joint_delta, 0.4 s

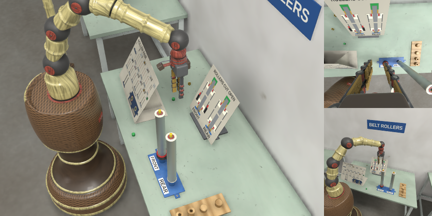R joints 10 17 17 76 0 69 -39, 656 -115 393, 1 -1 -100, 48 -88 1, 38. Torso joints 167. Base. Camera 805 -1279 1539, -13 67 -73, 99 16 -3

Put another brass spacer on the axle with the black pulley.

R417489534543503435581500 B500500500
